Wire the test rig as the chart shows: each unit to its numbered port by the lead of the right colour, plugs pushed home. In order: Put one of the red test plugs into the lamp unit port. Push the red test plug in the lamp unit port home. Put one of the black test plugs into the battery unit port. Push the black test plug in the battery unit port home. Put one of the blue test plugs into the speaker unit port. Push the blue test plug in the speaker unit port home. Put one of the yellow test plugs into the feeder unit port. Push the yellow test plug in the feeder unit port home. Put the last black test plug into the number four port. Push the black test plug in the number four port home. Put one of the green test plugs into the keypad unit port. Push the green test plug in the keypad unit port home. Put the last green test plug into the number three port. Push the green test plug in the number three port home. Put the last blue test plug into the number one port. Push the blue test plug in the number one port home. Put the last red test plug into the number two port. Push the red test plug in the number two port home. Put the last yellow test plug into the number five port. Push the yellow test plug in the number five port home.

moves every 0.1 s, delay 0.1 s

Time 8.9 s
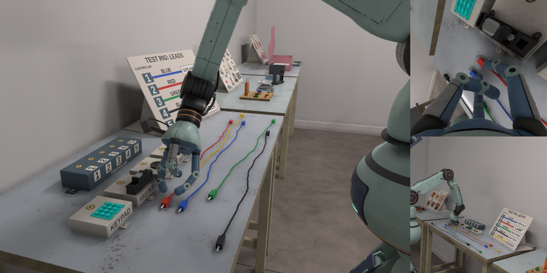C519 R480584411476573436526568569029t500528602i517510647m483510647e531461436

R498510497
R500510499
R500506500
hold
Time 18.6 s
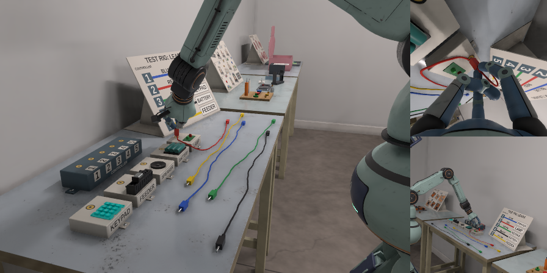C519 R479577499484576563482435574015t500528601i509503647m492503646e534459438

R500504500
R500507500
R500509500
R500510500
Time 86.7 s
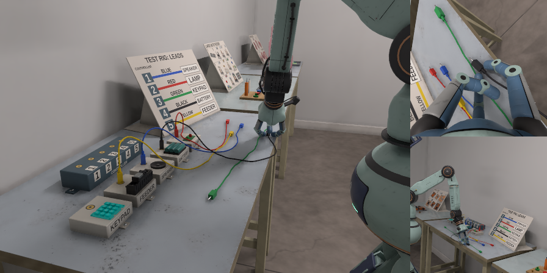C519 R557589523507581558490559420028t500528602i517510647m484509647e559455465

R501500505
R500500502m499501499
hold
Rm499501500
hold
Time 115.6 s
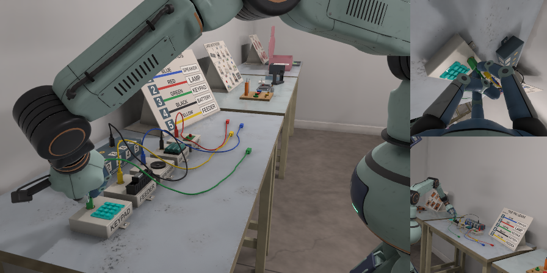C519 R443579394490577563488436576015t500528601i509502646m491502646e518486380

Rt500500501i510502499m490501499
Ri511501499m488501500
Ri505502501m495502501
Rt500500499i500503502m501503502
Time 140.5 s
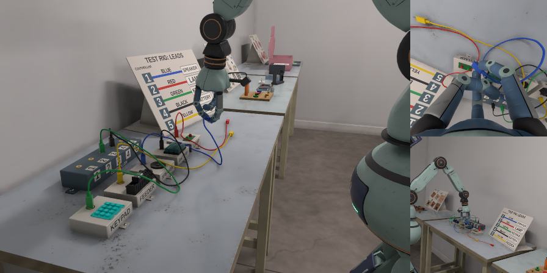C519 R503563478493599515444508418018t500528601i511501646m489501645e555438436

R478487451488504509500
R478487451487504509500
R477487452487504508500
R473488455487504508500
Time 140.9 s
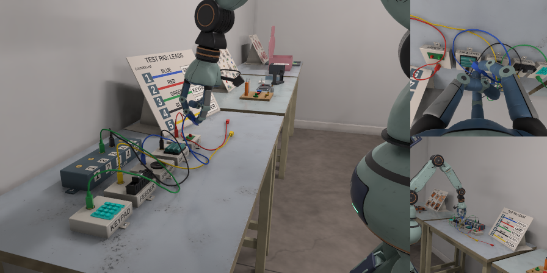C519 R493558457481598499438487422018t500528601i511501646m489501645e557434429

R468489458486505509500
R462491465486505510500
R456494472486505510500
R450496482486505510500
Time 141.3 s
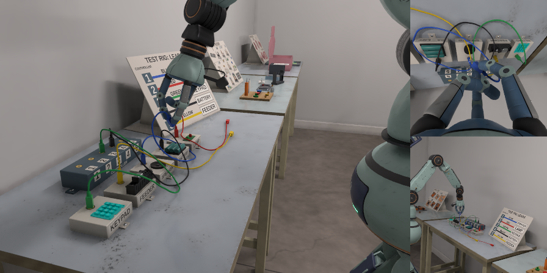C519 R478553440468593483436465431018t500528601i511501646m489501645e556434426

R447498490486505510500
R445501497487505510500
R445502501488504510500
R445502503488504510500
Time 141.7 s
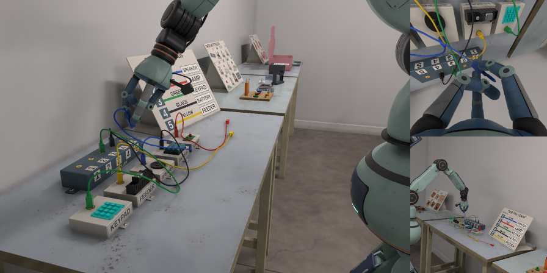C519 R455552436454583470437445444018t500528601i511501646m489501645e546442429

R445502503488505509500
R445503503488505509500
R447505502489504509500
R459514502491504508500
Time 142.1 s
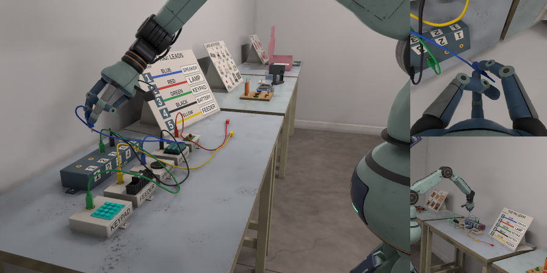C519 R431553437442571460442430459018t500528601i511501646m489501645e534456434

R473524500493503506500
R489531499
R502532498
R508527497
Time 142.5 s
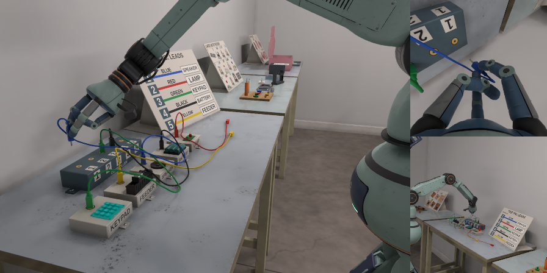C519 R422563437437564457445423466018t500528601i511501646m489501645e526471437

R510521497
R507512498
hold
hold
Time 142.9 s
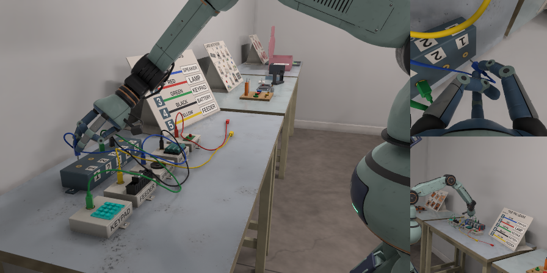C519 R425570436436564457446423466018t500528601i511501646m489501645e525473438

hold
R500504500499500499500
R500509500498500499500
R500510500
R500508500
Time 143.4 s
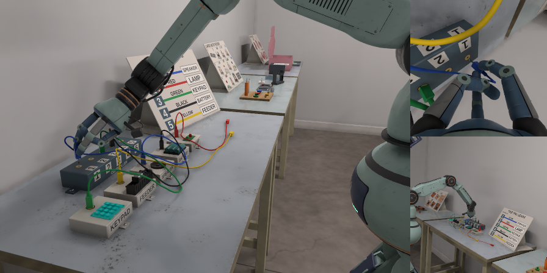C519 R425573436437564456445423468018t500528601i511501646m489501645e525475438

R500507500
R500507500
R500507500
R500508500
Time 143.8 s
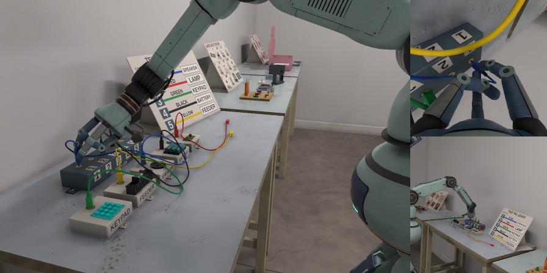C519 R425575436437564456445423468018t500528601i511502646m489502646e524477439

R500507500
hold
hold
Rt500501501i503503499m496503499
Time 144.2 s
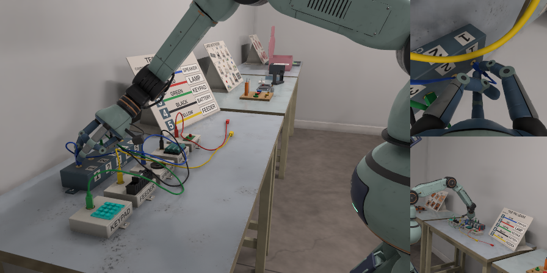C519 R425576436437564456445423468018t500528601i511503646m489503646e524478439

Rt500500499i508505499m492505499
Rt500500498i508504499m492504499
Ri510505500m490505500
Ri504503501m497503501
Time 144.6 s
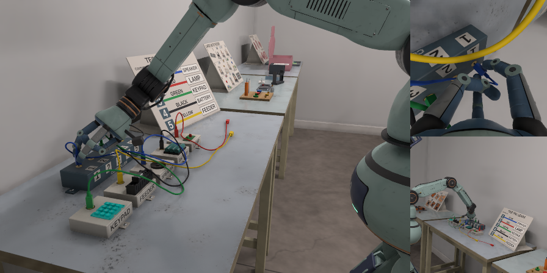C519 R425577436437564456445423468029t500528600i518507645m482507645e523479439

Rt500500501i500502502m501502502
Ri497501501
Rt500500502m503501501
hold
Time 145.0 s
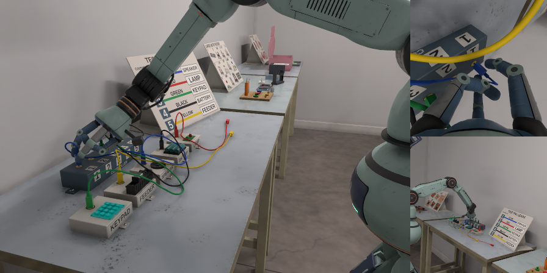C519 R425577436437564456445423468031t500528601i519510647m481510647e523479439

hold
R499496499504499496500
R499491499507498493500
R498489499509498492500
R498490499509498492500
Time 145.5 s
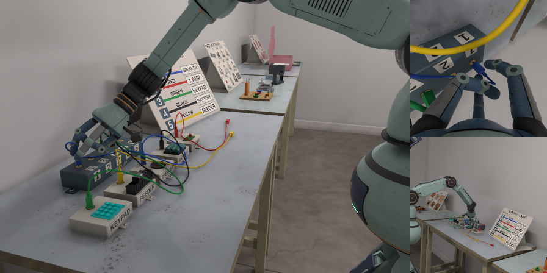C519 R425576436441569458442428463031t500528602i518510646m482510647e524477438

hold
R500498500
hold
hold
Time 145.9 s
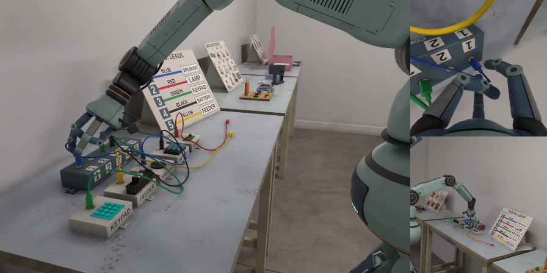C519 R425573436447576463437435457031t500528602i518510646m482510647e524474435

Ri492496500m508495500
Ri490495499m510494499
Ri490494499m511494498
Ri491495497m509495497
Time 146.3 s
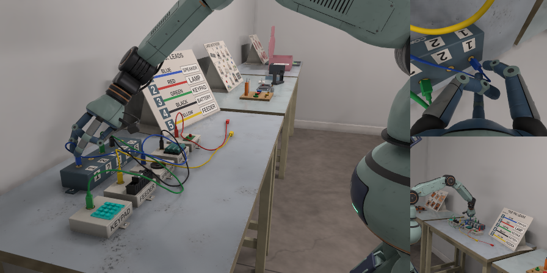C519 R425573436447576463437435457022t500528602i513507647m487507647e524474435

Ri490495496m510495496
R500500500i486494494m514493493
Ri486495494m515494493
Ri484495492m517495491
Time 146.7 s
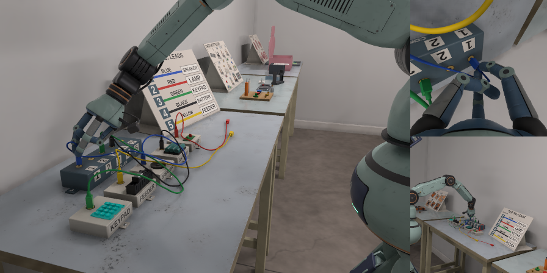C519 R425573436447576463438435457016t500528602i509503646m491503646e524474435

Rt500500499i481496490m519496489
Rt500500498i480497489m520497489
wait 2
R500504500
R500507500
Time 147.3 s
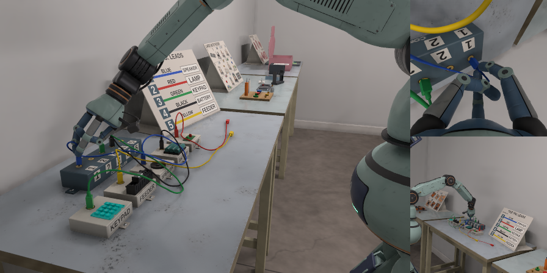C519 R425573436447576463438435457015t500528600i509503647m492503646e524474435

R500510501
R500512501
R500513500t500500503i491495495m508496496
R501513500t500500502i487491491m511493492
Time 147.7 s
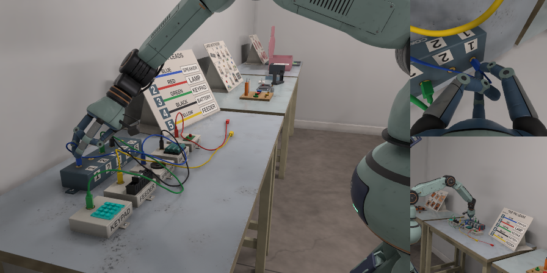C519 R425575436446576463438435457016t500528600i509507647m492506647e523476436

R501510500t500500499i484488489m514490490
Ri485487489m515488489
R500506499
R500503499i486486489m514488489
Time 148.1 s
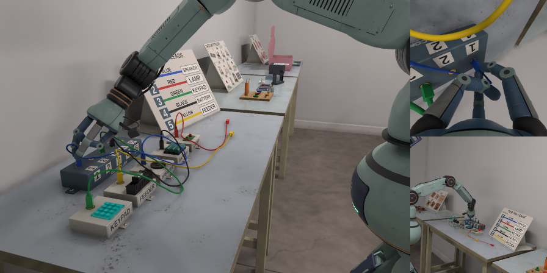C519 R425576436446575463438434457016t500528600i509506646m491505646e523476436

R500500499
R500499500
R501499501501500499500
Rt500500502i491503498m509504499
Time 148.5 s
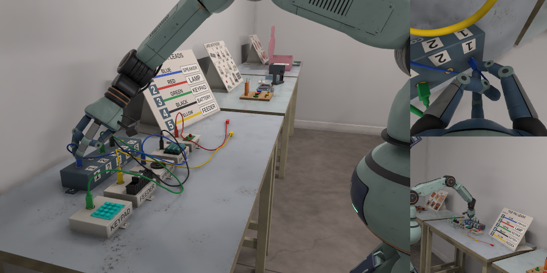C519 R424575435447576463438435457015t500528600i509500645m491500644e523476435

Ri486506497m514507498
Ri482506495m516507498
Rt500500499i480504493m519506495
Rt500500498i478500489m521501490
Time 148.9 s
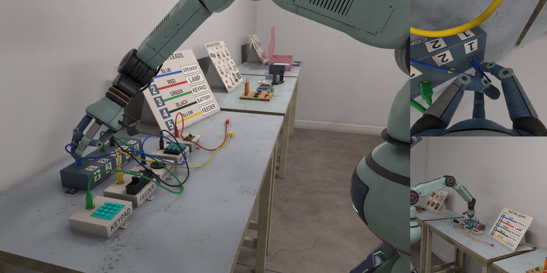C519 R424575436447577463437436456018t500528602i509507648m491507649e523476435

R499499499i478498488m522497488
hold
hold
Rt500500502
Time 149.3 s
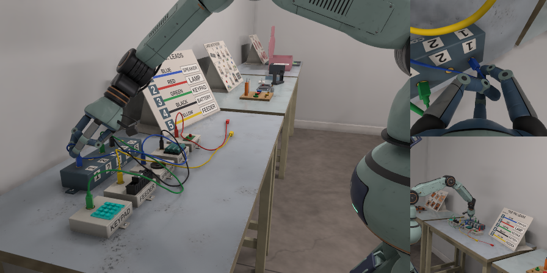C519 R424575436447577463437436456016t500528600i504509647m496509647e523476435

hold
Rt500500502
Ri511499500m489500500
hold
Rt500500498i512500500m489500500
Ri510501500m491501499
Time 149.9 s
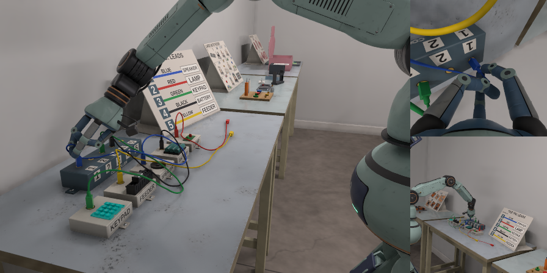C519 R424575436447577463437436456021t500528602i510509646m490509647e523476435

Ri504501500m496501499
Ri501501501m499501500
hold
Rt500500501i499500500
Rt500500502i499500500
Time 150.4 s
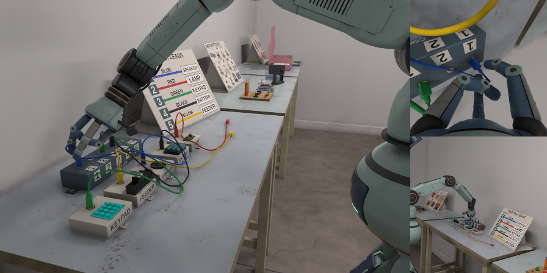C519 R424575436447577463437436456029t500528602i517510647m483510647e523476435

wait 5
R501500500
hold
hold
hold
R504489503
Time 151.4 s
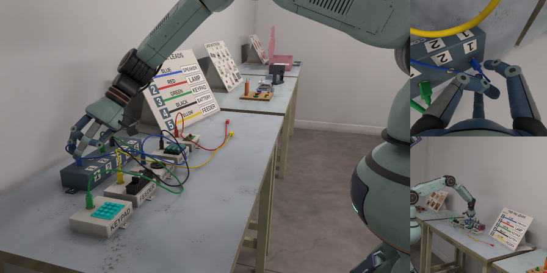C519 R424575436447577463437436456029t500528602i517510647m483510647e523475435

R508476506
R510464508503498498500
R511460508506496495500
R518460510510495493500
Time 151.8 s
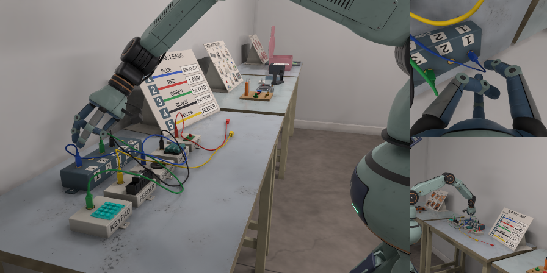C519 R427566438448578464437437455029t500528602i517510647m483510647e527468435

R528465513512495492500
R539478517512494492500
R546491519511494492500
R549499520511495492500
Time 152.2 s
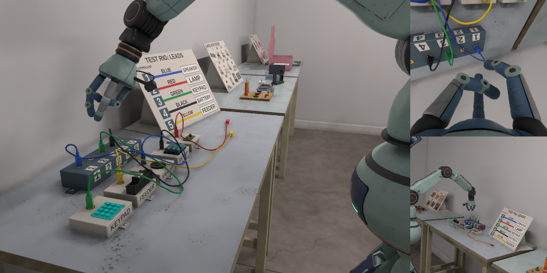C519 R439552444459587473436451441029t500528602i517510647m483510647e535455433

R549500520511495492500
R549500520511495492500
R550501521512495491500
R549501523512494491500
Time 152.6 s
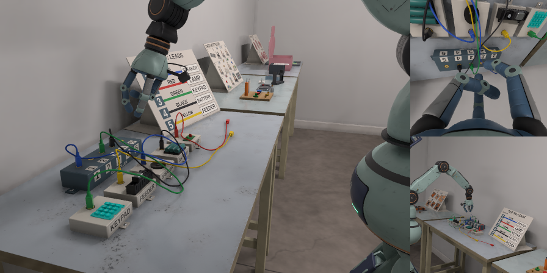C519 R461552452470594485436468430029t500528602i517510647m483510647e545444432

R547502526512494491500
R543503531512495491500
R539504536512495491500
R534506540512494491500
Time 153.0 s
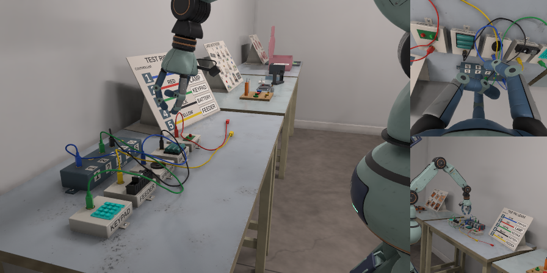C519 R481552464482598499440488421029t500528602i517510647m483510647e553438431

R530507544512494492500
R525508546512495492500
R521508548512495492500
R519509549512495492500
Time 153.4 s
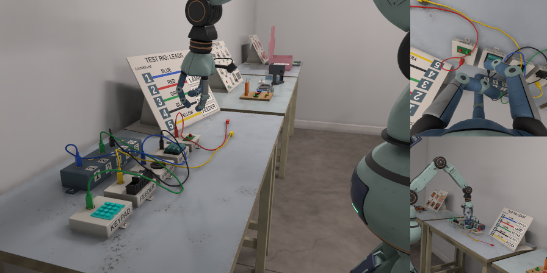C519 R495555482492599514447508416029t500528602i517510647m483510647e555438436

R519510550512495492500
R519509551512495493500
R519509551512495493500
R518509550512495493500
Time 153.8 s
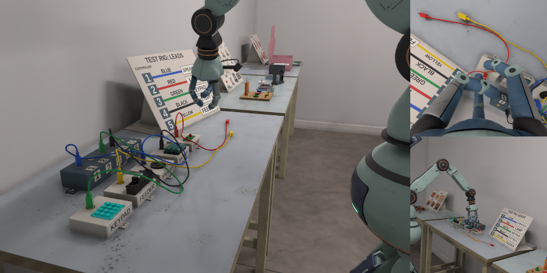C519 R504559504501595530455527415029t500528602i517510647m483510647e553442443

R518510549512495492500
R518512549512495492500
R518515548512495493500
R516520543512495493500
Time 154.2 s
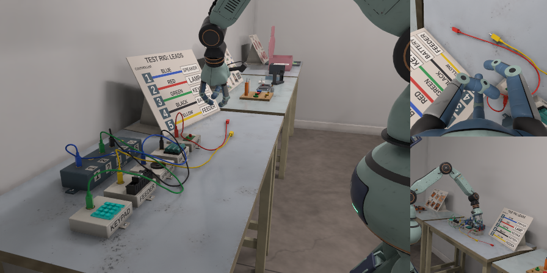C519 R512563525509589545466545418029t500528602i517510647m483510647e551449451

R514524538511495494500
R512528533510495494500
R511530529510496494500
R509528525509496495500
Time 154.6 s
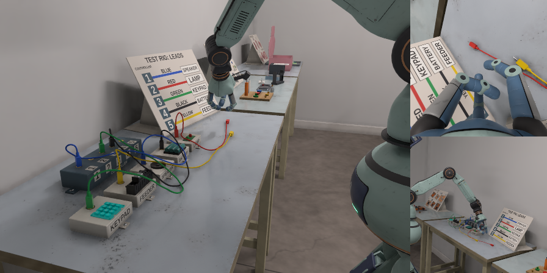C519 R519572542513580558476560423029t500528602i517510647m483510647e549459460

R507523520507497496500
R504514511504498498500
hold
hold
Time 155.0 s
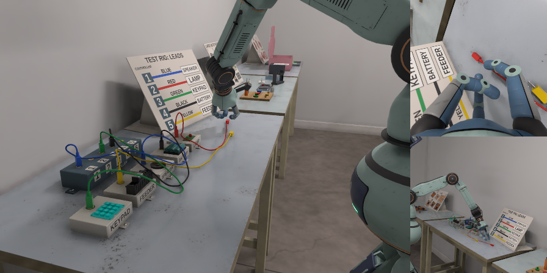C519 R522581550516574566483568428029t500528602i517510647m483510647e546468466

hold
R501503510500499500500
R503506520500498500500
R504508523501498500500
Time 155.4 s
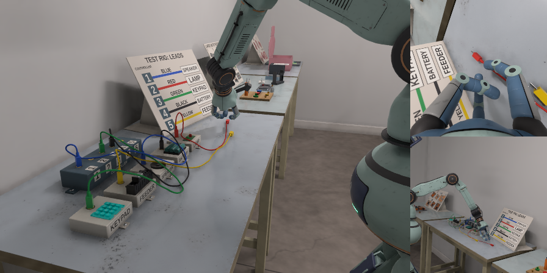C519 R522581552515573566484568428029t500528602i517510647m483510647e547469467

R503508521501498500500
R502509514500498500500
R501510508
R501511503
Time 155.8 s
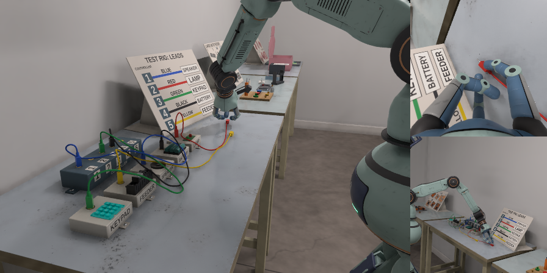C519 R523585561513573567486568428029t500528602i517510647m483510647e548475471

R500509501
R500506500
hold
R500500500
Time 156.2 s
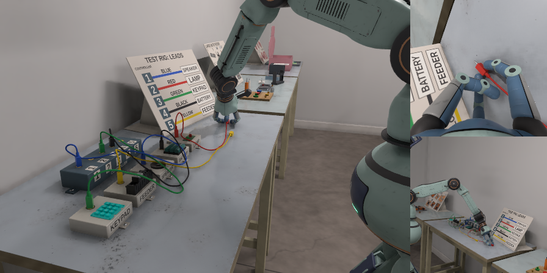C519 R524589561513573567486568428029t500528602i517510647m483510647e548478473

hold
Ri492495500m508495500
Ri487493496m512493496
Ri486492495m513492495
Ri484492491m515492492
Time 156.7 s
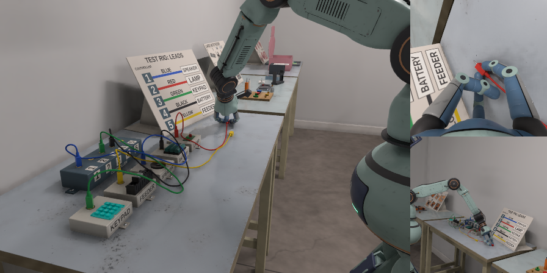C519 R524589561513573567486568428021t500528602i512506647m488506647e548478473

Ri483494490m516494492
Rm516497493
Ri484498492m516499493
hold
